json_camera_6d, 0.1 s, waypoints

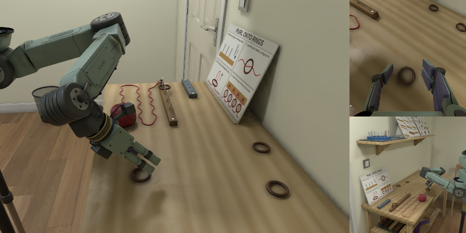R -84 105 639, 48 52 71, 68 29 -67, 70. Base. Camera 462, 4 -87 -49
{"arm": {"position": [-0.084, 0.105, 0.639], "rotation": [0.552, -0.805, 0.216, 0.682, 0.288, -0.673], "gripper": 0.070}, "base": [0.000, 0.000, 0.000]}

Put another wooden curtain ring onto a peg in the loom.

{"arm": {"position": [-0.086, 0.127, 0.649], "rotation": [0.556, -0.802, 0.218, 0.680, 0.289, -0.674], "gripper": 0.070}, "base": [0.000, 0.000, 0.000]}
